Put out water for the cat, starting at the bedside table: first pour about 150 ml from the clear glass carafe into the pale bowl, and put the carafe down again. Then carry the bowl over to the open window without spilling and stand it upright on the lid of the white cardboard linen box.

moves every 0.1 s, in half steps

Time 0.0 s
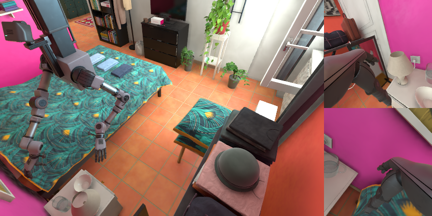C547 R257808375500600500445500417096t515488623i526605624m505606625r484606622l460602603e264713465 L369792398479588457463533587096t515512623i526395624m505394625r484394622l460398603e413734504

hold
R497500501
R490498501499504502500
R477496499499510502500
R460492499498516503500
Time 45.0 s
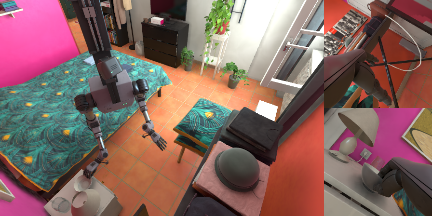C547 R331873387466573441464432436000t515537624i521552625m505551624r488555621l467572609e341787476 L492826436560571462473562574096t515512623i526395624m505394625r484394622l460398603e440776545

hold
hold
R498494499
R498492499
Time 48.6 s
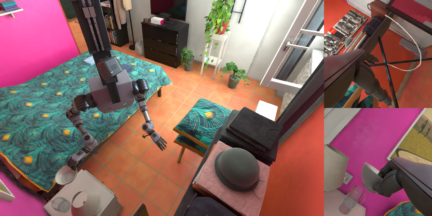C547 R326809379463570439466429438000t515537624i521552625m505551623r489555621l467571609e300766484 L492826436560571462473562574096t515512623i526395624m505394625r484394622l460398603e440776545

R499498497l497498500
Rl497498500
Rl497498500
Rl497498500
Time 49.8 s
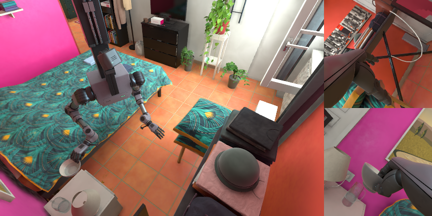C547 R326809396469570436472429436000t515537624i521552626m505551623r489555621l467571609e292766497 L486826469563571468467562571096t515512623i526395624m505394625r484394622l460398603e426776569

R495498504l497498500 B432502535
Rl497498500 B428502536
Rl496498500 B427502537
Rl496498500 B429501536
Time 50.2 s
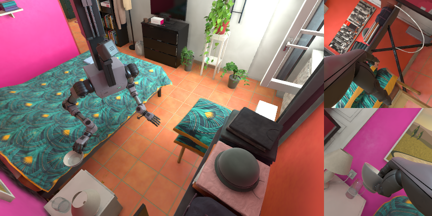C547 R324809417475570433479429433000t515537624i521552626m505551623r489555621l467571609e280766512 L476826505566571475459562568096t515512623i526395624m505394625r484394622l460398603e406776598

Rl496498500 B431501535
Rt506542475l496497500 B435501533
Rl496497500 B441502530
Rr500494498l496497500 B450502525
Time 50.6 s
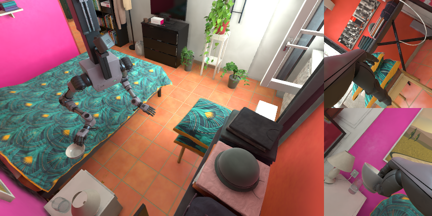C547 R319809434482570431485429431000t515537624i521552626m505551623r489555621l467571609e267766525 L463827536568571481453561564096t515512623i526395624m505394625r484394622l460398603e385776623

R503496495t507542475l496498500 B459502521
Rl496498500 B467501517
Rt507544474i498473486m500491495r500495498l500497500 B478501512
B488500506
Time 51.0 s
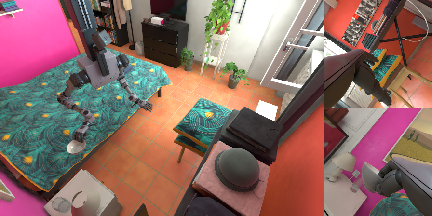C547 R317809442485570431488429431000t515536624i521551625m505550623r489555621l467571609e260766531 L456827550568571484451562561096t515512623i526395624m505394625r484394622l460398603e373776635

B497503502
B502509503
B504518507
B505526512
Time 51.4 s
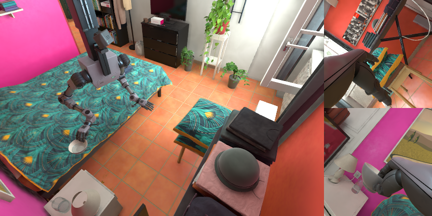C547 R323809442486570430489429431000t515536624i521551625m505550623r489555621l467571609e263766533 L461826552569571485450562561096t515512623i526395624m505394625r484394622l460398603e374776637

B506534516
B507543520
B507550522
B508556525
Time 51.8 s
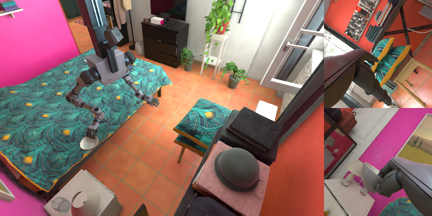C547 R345809451490570430493429430000t515536624i521551625m505550623r489555621l467570609e278766537 L476826569570571488447562558096t515512623i526395624m505394625r484394622l460398603e384776647

B509561527
B510566530
B511568531
B511573533
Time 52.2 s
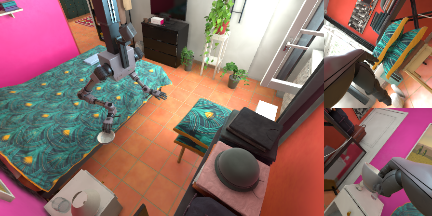C547 R378809467496570429499429430000t515536624i521551625m505550623r489555621l467571609e303766546 L498826595570571495442562553096t515512623i526395624m505394625r484394622l460398603e399776665

B511574533
B511575534
B511574534
B511572533
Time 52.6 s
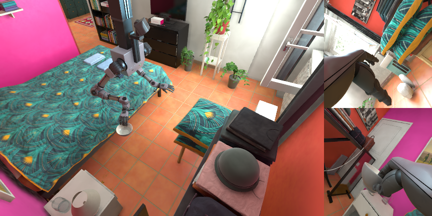C547 R413809488503570429506429430000t515536624i521551625m505550623r489555621l467571609e330766559 L521826627571571501437562547096t515512623i526395624m505394625r484394622l460398603e415776687

B511570531
B511567530
B510564529
B509557526
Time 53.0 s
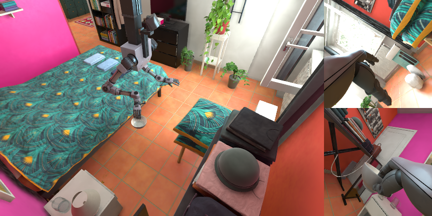C547 R442809509509570429511429431000t515536624i521551625m505550623r489555621l467571609e354766573 L538826657570571507433562542096t515512623i526395624m505394625r484394622l460398603e428776707

B508552523
B507546520
B506538517
B505530514
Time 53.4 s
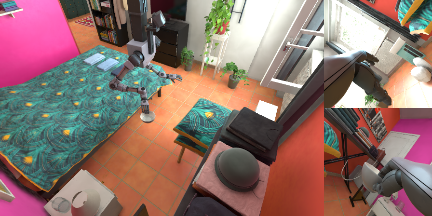C547 R460809524512570430515429431000t515536624i521551625m505550623r489555621l467571609e370766584 L547826677570571511431562538096t515512623i526395624m505394625r484394622l460398603e435776723

B504521510
B502513506
hold
B501505502
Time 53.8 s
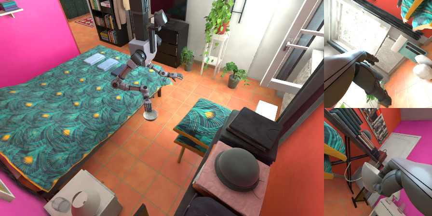C547 R465809528514570430516429432000t515536624i521551625m505550623r489555621l467571609e375766588 L549826683569571512430562537096t515512623i526395624m505394625r484394622l460398603e437776728

B503512505
B504522510
B505531514
B506539518
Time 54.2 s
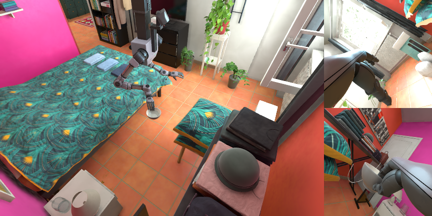C547 R474809536516570431518429432000t515536624i521551625m505550623r489555621l467570609e381766592 L554826693569571514429562535096t515512623i526395624m505394625r484394622l460398603e440776733

B508546521
B509553523
B509558526
B509563528
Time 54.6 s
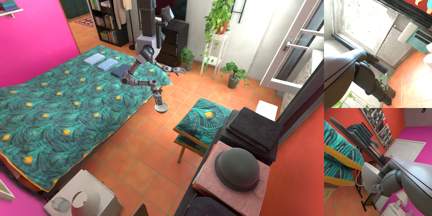C547 R494809557520570432523429434000t515536624i521551625m505550623r489555621l467570609e396766606 L563826719568571519427562530096t515512623i526395624m505394625r484394622l460398603e446776751

B510567530
B511572532
B511573533
B511575534
